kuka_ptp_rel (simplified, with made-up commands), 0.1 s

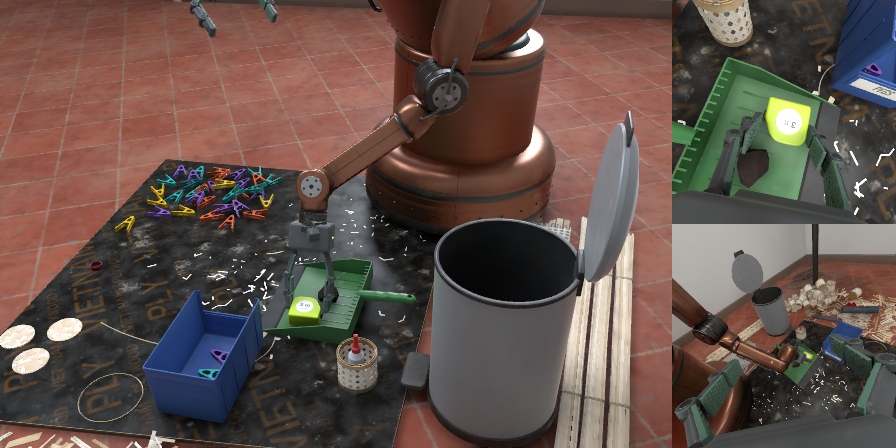R joints 48 52 -19 107 -76 71 -57, 569 -51 601, -7 84 -54, 100 9 1, 138. L joints 33 -2 -10 51 -35 -52 -92, 611 242 51, 31 34 -89, 74 -67 1, 73. Torso joints 11. Camera 1107 1324 1055, -39 -73 -56, -87 50 -4

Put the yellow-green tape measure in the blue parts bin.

L: PTP_REL {A1 -1.59, A2 -0.29, A3 -0.10, A4 4.51, A5 0.09, A6 -1.87, A7 -3.33}
L: GRIP(63.0)
